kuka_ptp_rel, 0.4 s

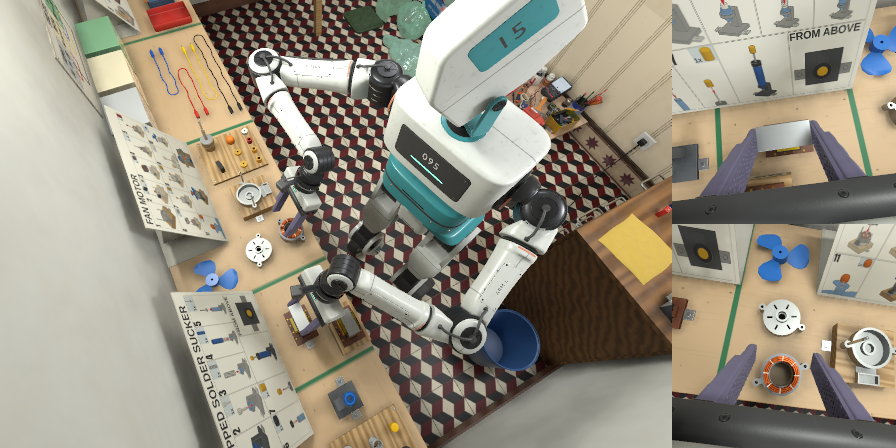R joints 85 54 -93 134 -123 89 95, 426 -217 930, 42 -11 -90, -25 -97 0, 76. L joints 64 16 -62 92 -135 93 48, 566 27 932, 41 -11 -91, -25 -97 0, 68. Torso joints 376. Camera 647 179 1887, -31 -27 -91, -74 67 6

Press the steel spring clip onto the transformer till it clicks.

L: PTP_REL {A1 -0.79, A2 0.19, A3 -0.54, A4 -0.14, A5 -0.61, A6 -0.98, A7 0.06}
L: GRIP(58.4)
